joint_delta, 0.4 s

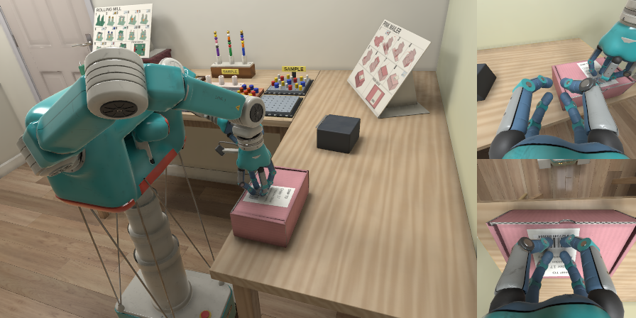R joints 124 37 -118 97 123 -56 24, 468 -93 87, 7 0 -100, 76 64 5, 20, tips 0 -17 123, 17 0 123, 0 17 123, -17 0 123. L joints 44 25 -48 144 -4 -97 -173, 422 62 146, 89 -33 -31, -4 -74 68, 21, tips 0 17 123, 17 0 123, 0 -17 123, -18 0 123. Torso joints 379. Base. Camera 695 -752 609, -33 79 -52, 94 31 -11

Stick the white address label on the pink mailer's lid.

R492495496506489513510501t500500500i501500500m500500500r500500500 L500501501499501502500501t500501500i500500500m500500500r500500500 B500500500
